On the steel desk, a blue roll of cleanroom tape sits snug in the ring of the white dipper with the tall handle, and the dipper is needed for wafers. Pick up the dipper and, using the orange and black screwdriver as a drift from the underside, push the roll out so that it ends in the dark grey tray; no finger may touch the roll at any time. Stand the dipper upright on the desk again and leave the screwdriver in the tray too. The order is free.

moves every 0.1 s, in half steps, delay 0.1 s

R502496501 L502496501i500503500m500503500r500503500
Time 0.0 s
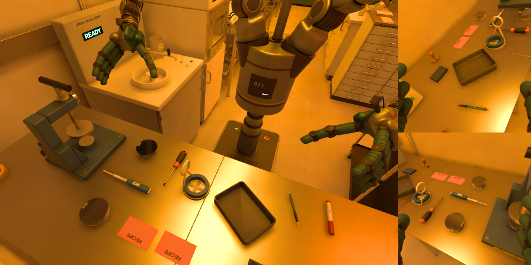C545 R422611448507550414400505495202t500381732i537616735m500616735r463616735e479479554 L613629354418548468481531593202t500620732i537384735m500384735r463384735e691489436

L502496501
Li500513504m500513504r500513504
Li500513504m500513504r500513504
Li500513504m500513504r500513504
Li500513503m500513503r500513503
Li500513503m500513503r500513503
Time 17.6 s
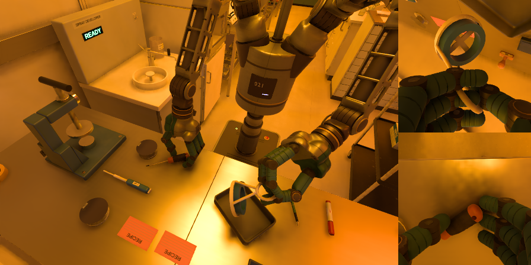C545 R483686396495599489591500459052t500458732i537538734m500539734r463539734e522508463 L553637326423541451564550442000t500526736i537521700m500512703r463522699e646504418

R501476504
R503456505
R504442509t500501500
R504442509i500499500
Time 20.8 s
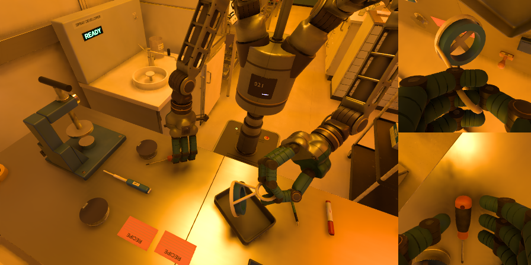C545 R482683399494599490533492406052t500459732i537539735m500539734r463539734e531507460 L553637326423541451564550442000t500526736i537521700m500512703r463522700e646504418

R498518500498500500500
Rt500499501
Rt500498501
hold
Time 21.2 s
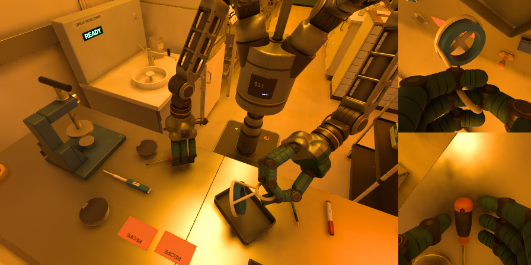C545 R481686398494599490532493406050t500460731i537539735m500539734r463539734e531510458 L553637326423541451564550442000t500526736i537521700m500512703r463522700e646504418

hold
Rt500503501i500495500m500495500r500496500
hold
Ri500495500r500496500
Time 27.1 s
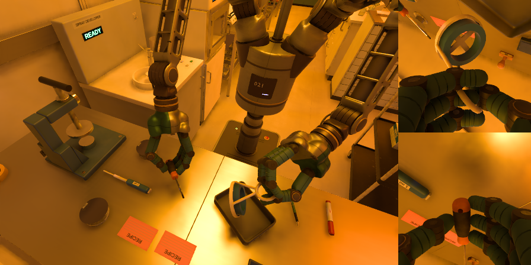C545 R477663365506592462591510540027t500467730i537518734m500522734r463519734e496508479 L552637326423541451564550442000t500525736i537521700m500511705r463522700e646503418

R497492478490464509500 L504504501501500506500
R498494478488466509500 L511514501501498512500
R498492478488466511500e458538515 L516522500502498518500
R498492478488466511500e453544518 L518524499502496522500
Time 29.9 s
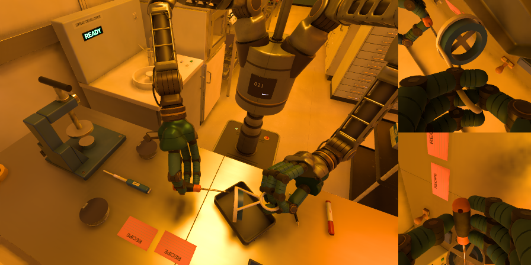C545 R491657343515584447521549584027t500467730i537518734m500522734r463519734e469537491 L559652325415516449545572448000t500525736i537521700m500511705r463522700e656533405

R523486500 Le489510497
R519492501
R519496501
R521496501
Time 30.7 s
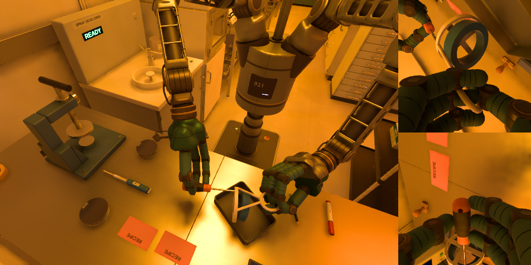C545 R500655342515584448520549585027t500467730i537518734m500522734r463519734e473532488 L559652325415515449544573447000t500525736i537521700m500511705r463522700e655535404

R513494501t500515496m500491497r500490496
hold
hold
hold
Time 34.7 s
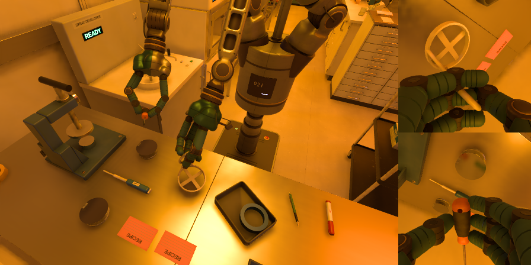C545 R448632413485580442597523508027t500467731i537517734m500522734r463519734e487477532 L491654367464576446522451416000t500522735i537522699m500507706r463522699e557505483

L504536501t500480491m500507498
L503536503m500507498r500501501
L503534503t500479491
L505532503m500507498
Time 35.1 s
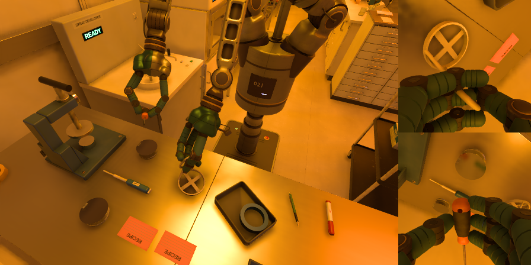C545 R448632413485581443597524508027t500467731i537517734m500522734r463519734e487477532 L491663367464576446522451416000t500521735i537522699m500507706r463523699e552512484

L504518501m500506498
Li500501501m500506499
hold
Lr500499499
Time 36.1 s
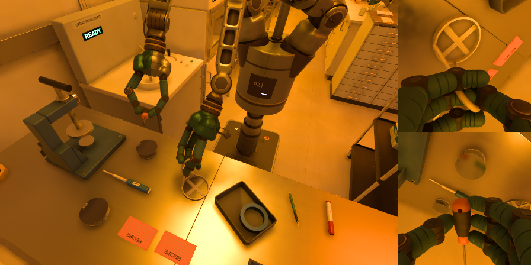C545 R448632413485581443597523508027t500467731i537517734m500522734r463519734e487477532 L491666367464576445523450416000t500521734i537524698m500506706r463522699e549517485

Li500499503r500501500
hold
L502496501r500502500
Lt500506498i500507492
Lt500508499
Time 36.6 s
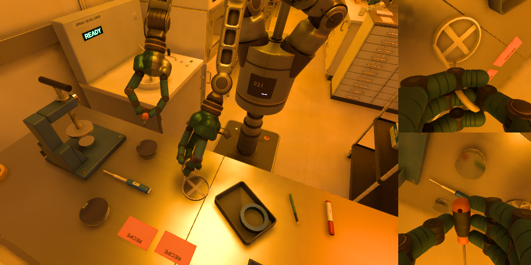C545 R448632413485581443597523508027t500467731i537517734m500522734r463519734e487477532 L492666367464576445523450416000t500521734i537523699m500505706r463523699e549517485

Lt500518504
Lt500518504i500503497m500506499r500498501
Lt500518503i500503497m500506498r500497501
Lt500518502i500504496m500506497r500498500
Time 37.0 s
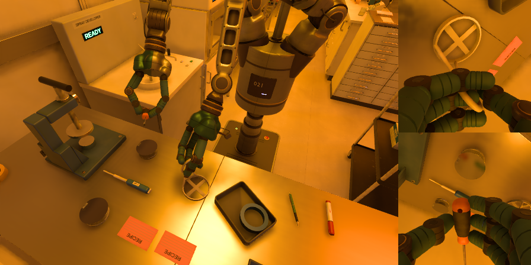C545 R448632413485581443597523508027t500467731i537517734m500522734r463519734e487477532 L492666367464576445523450416000t500538737i537530691m500513705r463524699e549517485

Lt500518502i500503496m500507496
Lt500519501m500507496r500501500
Lt500519500m500507495
Lt500519500m500507494
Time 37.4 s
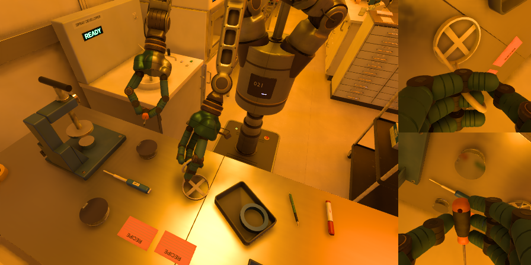C545 R448632413485581443597523508027t500467731i537517734m500522734r463519734e487477532 L492666367464576445523450416010t500559739i537533687m500521701r463522699e549517485

Lt500519499m500507494
Lt500521498m500505495
Ri500490496m500492497r500491497 Lt500524498m500502498
Lt500524497m500497502
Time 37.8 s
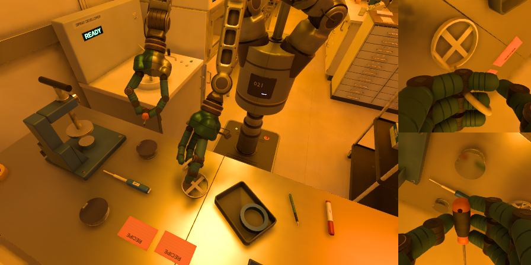C545 R448632413485581443597523508027t500467731i537517734m500522734r463519734e487477532 L492666367464576445523450416023t500578738i537533687m500527696r463523700e549517485

Lt500521497m500493506
Lt500518497m500492507
L501502506t500514497m500492507
L501510512t500507499m500496504
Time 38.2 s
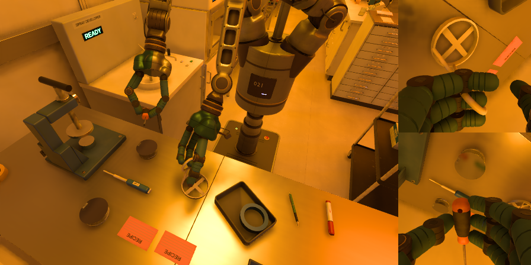C545 R448632413485581443597523508027t500467731i537517734m500522734r463519734e487477532 L492666367464576445523450416056t500606735i537533687m500521701r463523700e549517485

L498516523t500503500m500501500e481528521
L496518532t500502500m500506495e473536540
L493520539t500504499e471538549
L494520543t500506499
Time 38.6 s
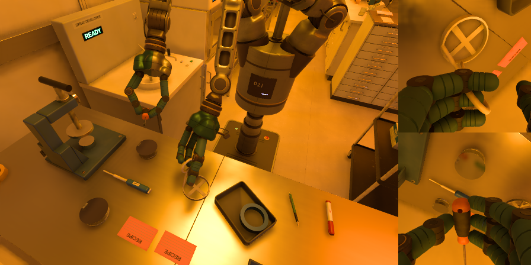C545 R448632413485581443597523508027t500467731i537517734m500522734r463519734e487477532 L491670371464576446523451416066t500614734i537533687m500519703r463523700e546520490

L494502541t500506499
L493478539t500506498
L495442530t500509496
R504494501 L500414523
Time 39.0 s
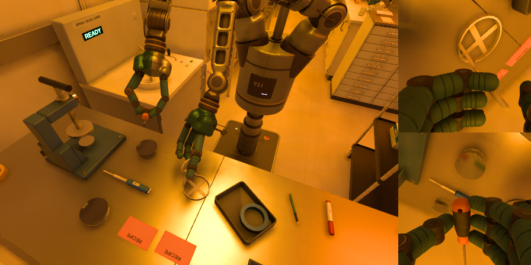C545 R448632413485581443597523508027t500467731i537517734m500522734r463519734e487477532 L489671379464575445523450416070t500621733i537533687m500523699r463523700e543523500

L503396514
L506396509
L505412505
L503432505
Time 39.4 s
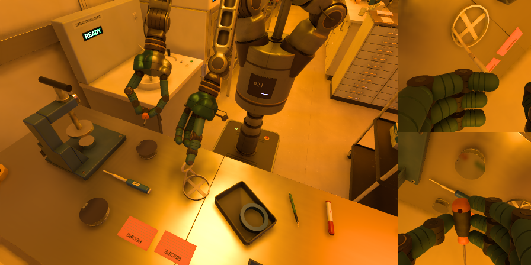C545 R448632413485581443597523508027t500467731i537517734m500522734r463519734e487477532 L489653382464575445523450417077t500628729i537533687m500523699r463523700e550506502

L505458503
L504480501
hold
hold
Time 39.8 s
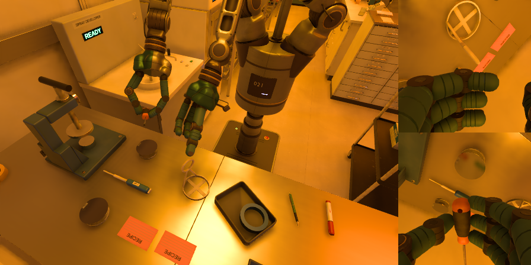C545 R448632413485581443597523508027t500467731i537517734m500522734r463519734e487477532 L489644383464576445523450416077t500628729i537533687m500523699r463523700e556497500

hold
hold
hold
L504494501
hold
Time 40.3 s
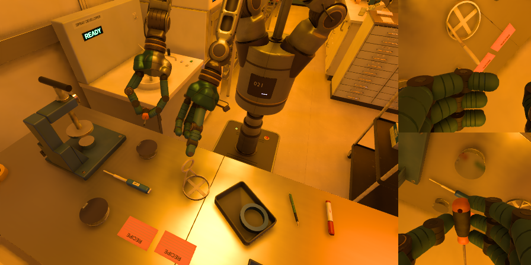C545 R448632413485581443597523508027t500467731i537517734m500522734r463519734e487477532 L489644383464576445523450416077t500628729i537533687m500523699r463523700e557497500

L504496501
hold
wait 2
L523492500500500498500t500489503i500464531m500459526r500458526
R506496499 L545488499t500482503i500399548m500409535r500409535
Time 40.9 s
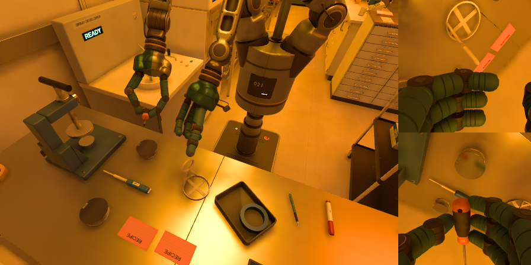C545 R448632413485581443597523508027t500467731i537517734m500522734r463519734e487477532 L490644383465576445523450416082t500626730i537527694m500516706r463516706e557496500

R521494486501500498500 L573482494501500498500t500481502
R542494471503500497500 L589480494501498498500t500486500
R563492449507498494500 L602478488501496496500t500488499
R582492434510496491500 L607480491501496496500t500486499
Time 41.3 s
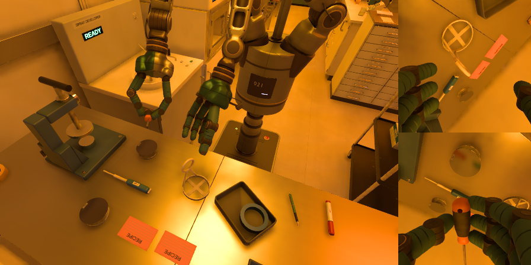C545 R453632409487582444597521509027t500467731i537517734m500522734r463519734e488477530 L504641382466577446522451416144t500606732i537435735m500435735r463435735e560492500

R587492428512498489500 L609478491500496494500t500484500
R590496425512498489500 L607478491500496494500t500482500
R592502425510496489500 L605478492500496494500t500482500
R592510425508496490500 L607480491502496493500t500481500
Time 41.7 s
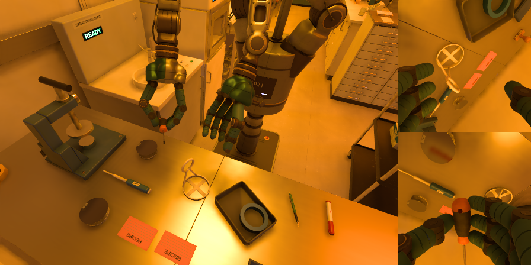C545 R471632395495587451598513512027t500467731i537517734m500522734r463519734e489480521 L525637380469578445522450416127t500588732i537433735m500432734r463432735e566485500

R590516425508496490500 L609478491t500493500i500501500m500501500r500501500
R590518425508496490500 L609478491500496494500t500491500i500504499m500504500r500504500
R591518427509496487500 L609478491500496494500t500497500i500499500m500499500r500499500e534474481
R587520428509496487500 L607478491502496493500t500496500i500499500m500499500r500499500e540474478
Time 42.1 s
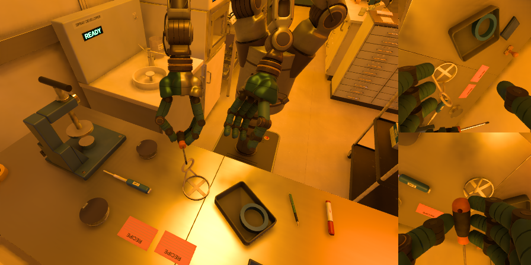C545 R491637378504591460599502516027t500467731i537517734m500522734r463519734e489489503 L549632378472579445522450416111t500573732i537435734m500434734r463434735e575477497

R588522426508496490500 L607478491502496493500t500497500e543472473
R588526426508496490500 L607478489500496494500i500499500e545472472
R589526428508498490500 L603480490500496494500e545474472
R587530428508498490500 L595484492e543478473
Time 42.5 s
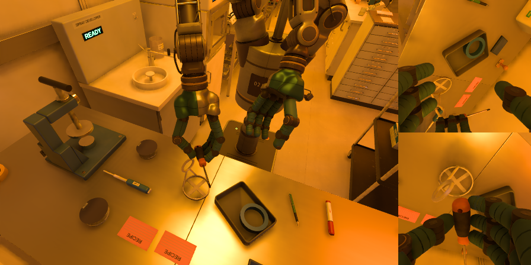C545 R507642365512594467598494518027t500467731i537517734m500522734r463519734e491498491 L568629376476580446522450416110t500571732i537433735m500433734r463433735e582472494

R589534428506498490500 L573484494501496496500e532484479
R585538429506498490500 L553488497
R584540431506498490500 L529492499
R578546435506498492500
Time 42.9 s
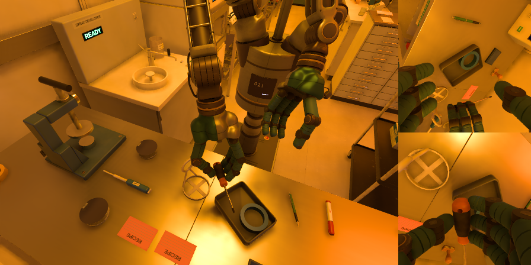C545 R525650350520595475597485519027t500467731i537517734m500522734r463519734e497514474 L581627375478581446522450416110t500571732i537433735m500433734r463433735e590468491

R566562444504498493500
R553580458500498494500
R528588479
R509582494
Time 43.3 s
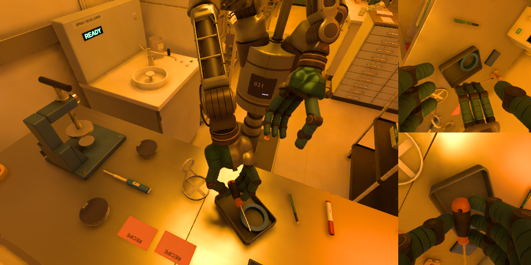C545 R538664340525595482596478520027t500467731i537517734m500522734r463519734e506533460 L582627375478581446522450416110t500571732i537433735m500433734r463433735e590467491

R497562503494502501500
R497546505
R499534502
R499532502
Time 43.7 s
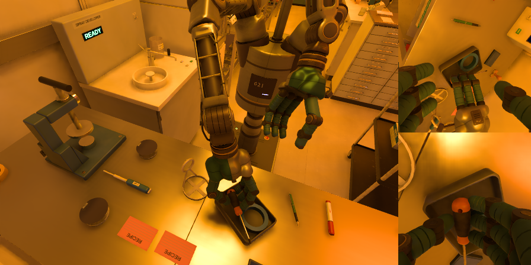C545 R538677339525595480596479519027t500467731i537517734m500522734r463519734e507542456 L582627375479581446522450416110t500571732i537433735m500433734r463433735e590467491

R498518500
hold
L502496501
hold
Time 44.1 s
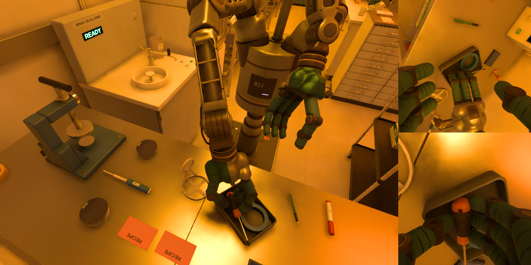C545 R538681339525595479596479519027t500467731i537517734m500522734r463519734e507545456 L582627375479581446522450416110t500571732i537433735m500433734r463433735e590467491

hold
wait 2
R499496504 L499498502
hold
hold
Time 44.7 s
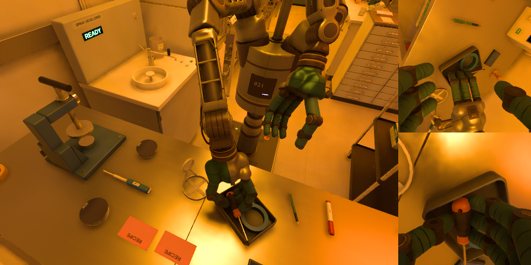C545 R538681340525595479596479519027t500467731i537517734m500522734r463519734e507545456 L582627375478581446522450416110t500571732i537433735m500433734r463433735e590468491

hold
Rt500508497i500495498m500496498r500495498
Rt500499500i500499500m500499500r500499500
Ri500501500m500501500r500501500
Rt500499500i500502500m500502500r500502500
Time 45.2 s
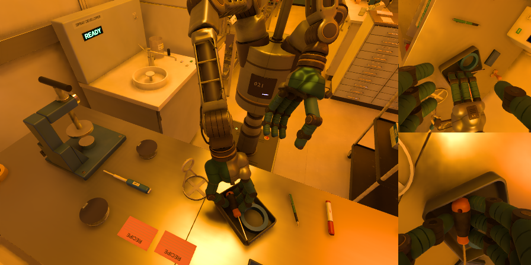C545 R538681340525595479596479519029t500465731i537518734m500522734r463519735e507545456 L582627375479581446522450416110t500571732i537433735m500433734r463433735e590468491

Rt500498500i500503500m500503500r500503500
Rt500497500i500503500m500503500r500503500
Rt500493500i500511500m500509500r500509500
Rt500491501i500513500r500512500
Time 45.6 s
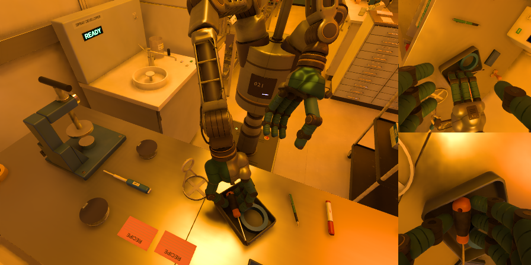C545 R538681340525595479596479519034t500464731i537522734m500526734r463522735e507545456 L582627375479581446522450416110t500571732i537433735m500433734r463433735e590468491

Rt500491501
Rt500493501
Rt500495501
Rm500501500
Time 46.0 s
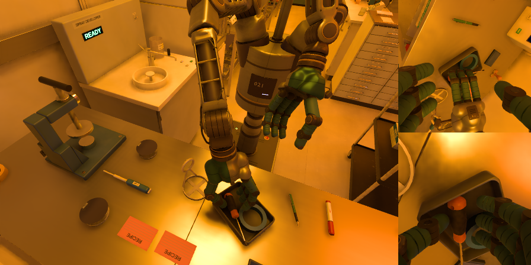C545 R538681340525595479596479519049t500456732i537534734m500533734r463533735e507545456 L582627375479581446522450416110t500571732i537433735m500433734r463433735e590468491

hold
hold
R500488502t500499500
R500470502
R502452501t500501500
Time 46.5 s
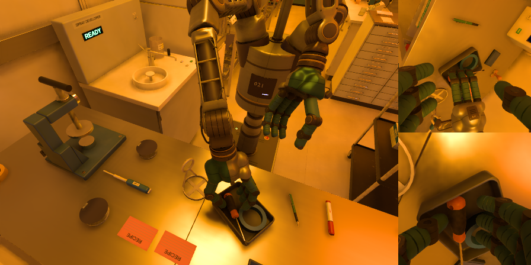C545 R537680340525595479596479519051t500454732i537534734m500534734r463534735e507544456 L582627375479581446522450416110t500571732i537433735m500433734r463433735e590468491

R502438501t500504500
R503426503t500505500
R503408503t500506500
R505398513500500500500t500506500
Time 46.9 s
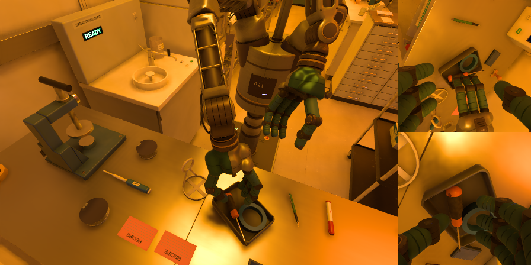C545 R537667340524595479596480519048t500458732i537534734m500534734r463534735e506537459 L582627375479581446522450416110t500571732i537433735m500433734r463433735e590468491

R507392529496500501500t500505500
R508398549492498500500
R509406568488498501500
R509418576487498499500
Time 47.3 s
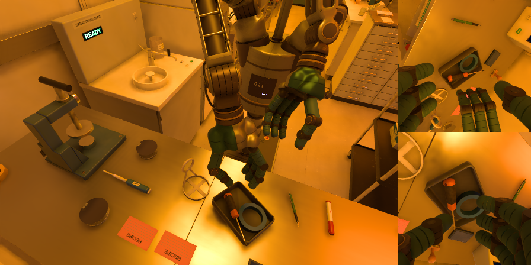C545 R538647346523594473596482520042t500463732i537534734m500534734r463534735e503518467 L582627375479581446522450416110t500571732i537433735m500433734r463433735e590468491

R511426576487498499500
R508438564490498501500
R508452548494498500500
R505470530 L502498501
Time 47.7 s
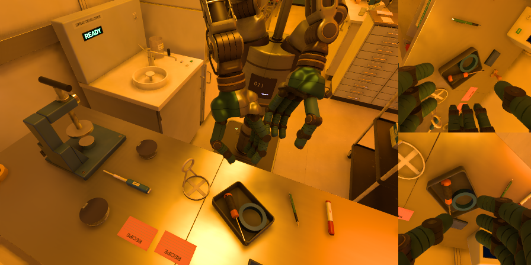C545 R540633360522590463596486522042t500463732i537534734m500534734r463534735e500497484 L582627375479581446522450416110t500571732i537433735m500433734r463433735e590468491

hold
hold
hold
hold
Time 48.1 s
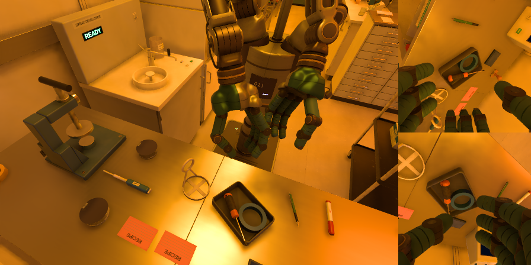C545 R540631362523590463596485523042t500463732i537534734m500534734r463534735e499494488 L581627375479581446522450416110t500571732i537433735m500433734r463433735e590468491

R503496503500500500500
hold
hold
hold
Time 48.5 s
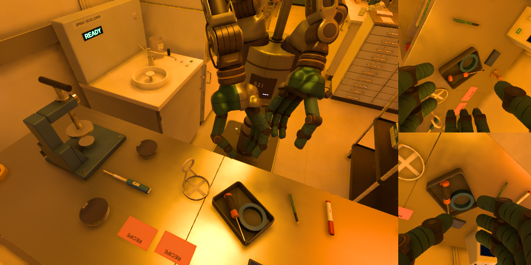C545 R540631362523590464596485523042t500463732i537534734m500534734r463534735e499494488 L582627375479581446522450416110t500571732i537433735m500433734r463433735e590468491

hold
hold
hold
hold
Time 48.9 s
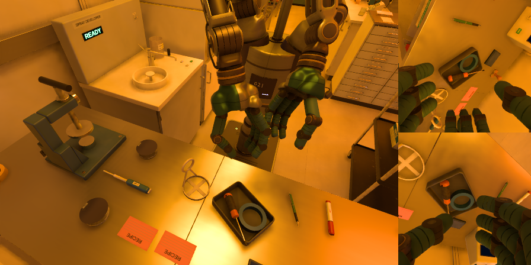C545 R540631362523590464596485523042t500463732i537534734m500534734r463534735e499494488 L582627375479581446522450416110t500571732i537433735m500433734r463433735e590468491

hold
hold
hold
hold
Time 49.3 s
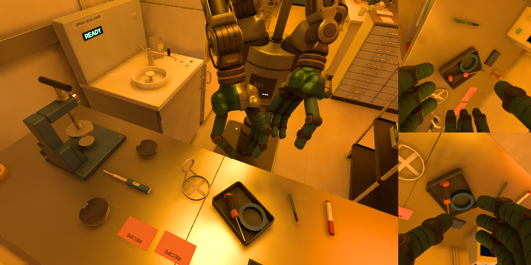C545 R540631362523590464596485523042t500463732i537534734m500534734r463534735e499494488 L582627375479581446522450416110t500571732i537433735m500433734r463433735e590468491

done
